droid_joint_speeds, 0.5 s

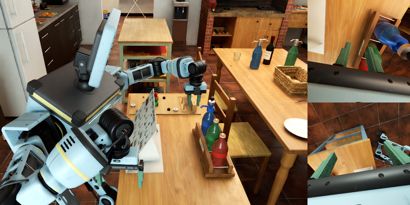R joints 131 57 -72 111 110 -116 -51, 421 -298 359, 0 -1 -100, -94 -34 0, 110. L joints 117 68 -74 100 93 -106 150, 479 416 257, 1 0 -100, 88 47 1, 37. Torso joints 413. Base. Camera 699 -749 941, -31 80 -50, 93 37 2

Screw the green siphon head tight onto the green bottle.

[0.00, 0.00, 0.00, 0.00, 0.00, 0.00, 0.00, 0.00, -0.10, 0.67, 0.08, 0.34, 0.08, 0.05, 0.00, 0.67, 0.000, 0.000, 0.000, 0.000]
